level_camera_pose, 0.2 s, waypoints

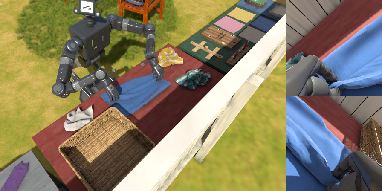R -188 1139 860, 0 100 0, 72 1 -69, 2, tips 15 35 124, 21 51 126, 4 52 126, -13 51 122, -29 53 110. L 131 1141 1054, -1 100 1, -72 -1 69, 2, tips 15 -35 124, 20 -51 126, 6 -52 126, -13 -52 123, -29 -53 110. Base. Camera 1951, 1 79 61, 100 -2 0
R453785465500600500572501431002t500500500i500500500m500500500r500500500l500500500 L533785513499600501428499569002t500500500i500500500m500500500r500500500l500500500 B500500500

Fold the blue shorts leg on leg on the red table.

R452785465497600502572503431046t500478500i500530500m500527501r499531501l500527500 L532785514498600503428496569047t500523501i501469501m498473500r500476500l500475500
